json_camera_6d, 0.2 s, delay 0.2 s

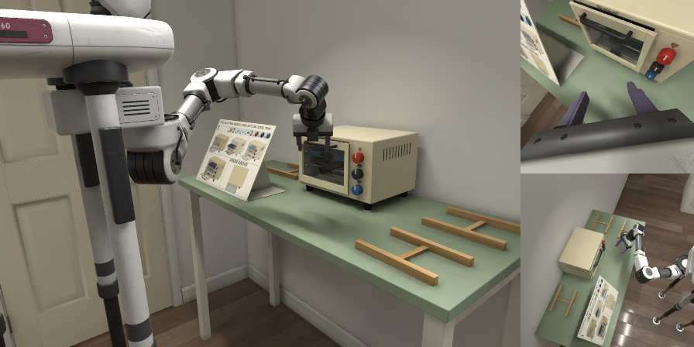R 162 -83 1088, 13 55 82, 99 1 -17, 69. Base. Camera 430, -4 -97 -25
{"arm": {"position": [0.162, -0.083, 1.088], "rotation": [0.098, -0.834, 0.543, 0.986, 0.007, -0.166], "gripper": 0.069}, "base": [0.000, 0.000, 0.000]}

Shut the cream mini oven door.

{"done": true}
